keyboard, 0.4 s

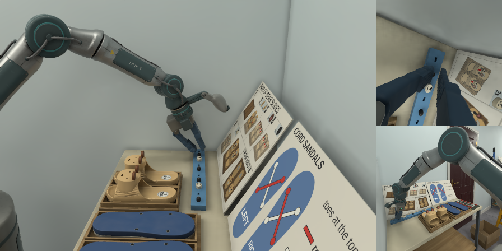R 42 472 1102, 42 90 12, 91 -42 -3, 13. Base. Camera 517, 0 34 94, 100 0 0

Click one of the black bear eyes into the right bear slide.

> d1 f15 w1
